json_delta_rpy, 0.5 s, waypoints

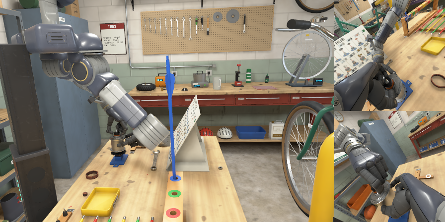R 263 -20 958, -80 52 -29, 54 84 0, 34, tips 14 14 124, 15 80 125, 6 45 63, -10 43 56, -22 42 51. L 249 -12 992, -19 -10 -98, -47 88 0, 22, tips 17 -21 107, 17 -73 107, 7 -44 74, -10 -40 66, -22 -40 59. Base. Camera -221 -1005 1393, 60 76 -26, 78 -63 -3

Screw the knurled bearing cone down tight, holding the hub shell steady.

{"right": {"position": {"x": -0.9, "y": 0.1, "z": -0.3}, "rotation": {"roll": 0.1, "pitch": 0.0, "yaw": 0.0}, "grip": 0.19, "thumb": {"thumb_x": 1.5, "thumb_y": 28.9, "thumb_z": -6.0}, "index": {"index_x": 3.4, "index_y": -29.4, "index_z": -6.9}, "middle": {"middle_x": 0.0, "middle_y": 0.1, "middle_z": 0.0}, "ring": {"ring_x": -0.4, "ring_y": -0.4, "ring_z": -0.5}, "little": {"little_x": 0.4, "little_y": 0.0, "little_z": 0.0}}, "left": {"position": {"x": 1.6, "y": -0.6, "z": 0.9}, "rotation": {"roll": 0.3, "pitch": -0.3, "yaw": 41.0}, "grip": 0.15, "thumb": {"thumb_x": 0.4, "thumb_y": -4.6, "thumb_z": -0.4}, "index": {"index_x": 0.6, "index_y": 5.5, "index_z": -0.5}, "middle": {"middle_x": -0.5, "middle_y": 0.5, "middle_z": 0.5}, "ring": {"ring_x": 0.0, "ring_y": 0.1, "ring_z": 0.0}, "little": {"little_x": 0.2, "little_y": 0.0, "little_z": 0.0}}, "base": {"forward": 0.0, "left": -0.1, "turn_left": 0.0}}
